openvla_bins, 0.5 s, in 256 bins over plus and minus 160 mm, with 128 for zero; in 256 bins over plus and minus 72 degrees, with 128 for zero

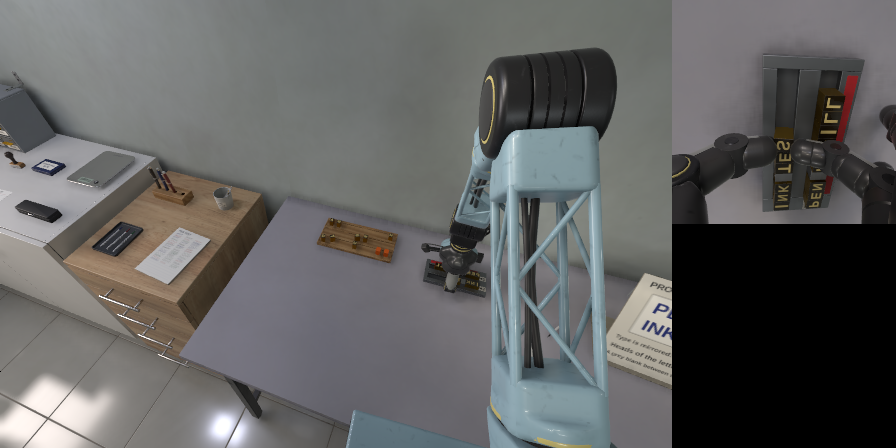R 359 168 1028, 9 62 78, 31 -76 57, 10, tips 0 -18 158, 30 95 176, 0 16 160, -30 100 174. Camera 1645, 0 -69 -72

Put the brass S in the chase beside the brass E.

130 128 131 123 125 131 0 128 128 128 128 128 128 128 128 128 128 128 128
